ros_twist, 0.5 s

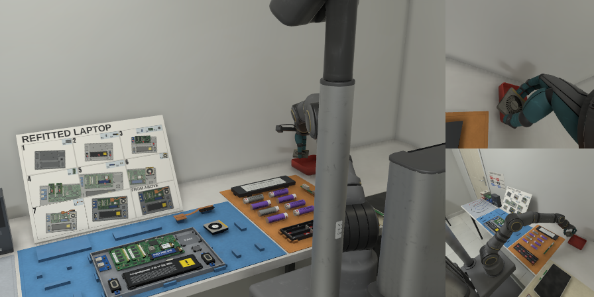R 616 -272 89, 8 -8 -99, 77 -63 11, 48, tips 13 8 104, 18 69 106, 4 69 105. Base. Camera -607 621 637, 85 -41 -34, -44 -90 -2

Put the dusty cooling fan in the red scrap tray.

twist: {linear: {x: 0.047, y: -0.110, z: -0.060}, angular: {x: -0.01, y: -0.02, z: -0.13}}
gripper: {position: 0.033}
thumb: {thumb_x: 0.000, thumb_y: 0.000, thumb_z: 0.000}
index: {index_x: 0.000, index_y: 0.000, index_z: 0.000}
middle: {middle_x: 0.000, middle_y: 0.000, middle_z: 0.000}
cmd_vel: {linear: {x: 0.000, y: 0.000}, angular: {z: 0.000}}
